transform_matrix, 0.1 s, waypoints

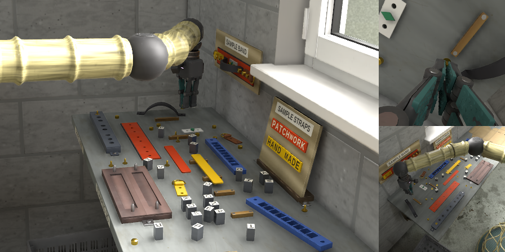R 889 152 61, 0 0 -100, -20 98 0, 4. Camera 88 -1552 612, 41 86 -32, 91 -42 4
matrix: -0.979 -0.202 0.003 0.889 -0.202 0.979 -0.002 0.152 -0.003 -0.003 -1.000 0.061; gripper: 0.004

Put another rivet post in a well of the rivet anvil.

matrix: -0.998 -0.067 -0.005 0.789 -0.067 0.998 -0.004 0.176 0.006 -0.004 -1.000 0.071; gripper: 0.000
